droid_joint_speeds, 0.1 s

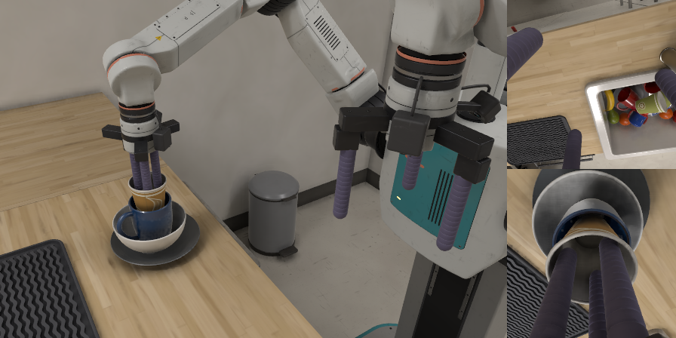R joints 155 29 18 94 120 85 74, 605 -307 148, 0 0 -100, -99 -17 0, 27. L joints 159 38 58 98 6 -126 94, 462 172 342, 0 0 -100, 0 100 0, 116. Torso joints 666. Camera 831 442 652, -46 -72 -52, -85 53 1

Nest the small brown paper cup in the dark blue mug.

[-0.13, 0.07, -0.01, 0.14, -0.03, -0.28, 0.20, 0.74, 0.00, 0.00, 0.00, 0.00, 0.00, 0.00, 0.00, 0.00, 0.000]
